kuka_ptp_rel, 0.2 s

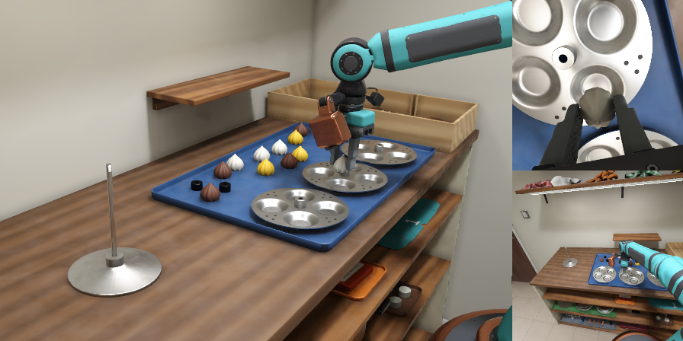R joints -30 -11 117 0 73 -61, 472 240 72, 0 1 -100, -100 -2 0, 33. Camera -189 1239 492, 63 -69 -35, -73 -69 3

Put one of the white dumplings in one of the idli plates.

PTP_REL {A1 -0.02, A2 0.64, A3 1.56, A4 -0.13, A5 -1.95, A6 0.05}
GRIP(32.5)
